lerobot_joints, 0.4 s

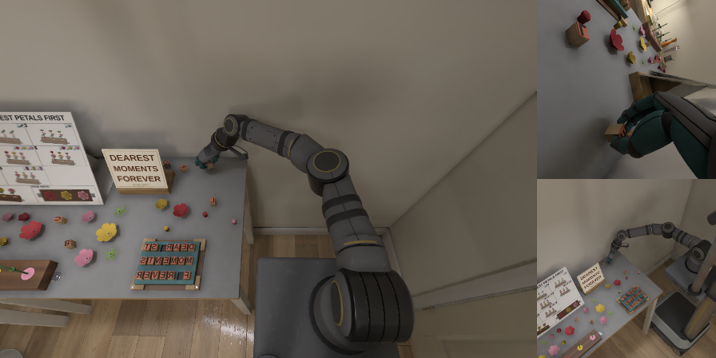R joints 0 92 76 54 -49 49 -88, 524 375 35, 30 16 -94, -47 88 0, 17, tips 13 25 104, 20 55 105, 6 54 105. Torso joints 579. Base. Head 1 57. Camera 10 161 738, 54 1 -84, 1 -100 0
{"j1.pos": 0.2, "j2.pos": 92.2, "j3.pos": 75.6, "j4.pos": 54.3, "j5.pos": -48.8, "j6.pos": 48.6, "j7.pos": -87.6, "grip.pos": 21, "thumb_x.pos": 12.8, "thumb_y.pos": 25.1, "thumb_z.pos": 104.2, "index_x.pos": 20.0, "index_y.pos": 54.6, "index_z.pos": 105.0, "middle_x.pos": 5.7, "middle_y.pos": 54.2, "middle_z.pos": 105.2, "t1.pos": 579.1, "forward.pos": 0.0, "left.pos": 0.0, "turn_left.pos": 0.0, "pan.pos": 0.8, "tilt.pos": 57.2}

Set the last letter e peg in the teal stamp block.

{"j1.pos": 0.0, "j2.pos": 67.5, "j3.pos": 59.0, "j4.pos": 83.2, "j5.pos": -59.9, "j6.pos": 25.0, "j7.pos": -30.8, "grip.pos": 1, "thumb_x.pos": 13.6, "thumb_y.pos": 39.9, "thumb_z.pos": 99.6, "index_x.pos": 18.8, "index_y.pos": 48.8, "index_z.pos": 103.1, "middle_x.pos": 4.6, "middle_y.pos": 47.2, "middle_z.pos": 102.1, "t1.pos": 580.1, "forward.pos": 0.1, "left.pos": 0.0, "turn_left.pos": 0.0, "pan.pos": 0.8, "tilt.pos": 57.2}
